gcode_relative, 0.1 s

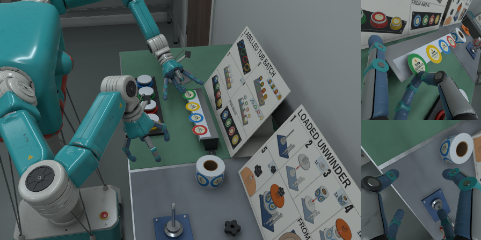R 384 -349 157, 31 -6 -95, 29 -95 15, 93, tips 0 -53 123, 53 0 123, 0 53 123, -53 0 123. L 551 15 74, 35 -79 -50, 12 -49 86, 0, tips 0 2 121, 81 0 120, 0 -5 122, -80 0 120. Base. Camera 332 -1064 883, 14 74 -66, 98 -18 2

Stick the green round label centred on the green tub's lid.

T1 G91 G1 X0.0 Y0.0 Z0.0 A0.0 B0.0 C0.0 S93.2
T2 G91 G1 X0.4 Y-0.1 Z0.3
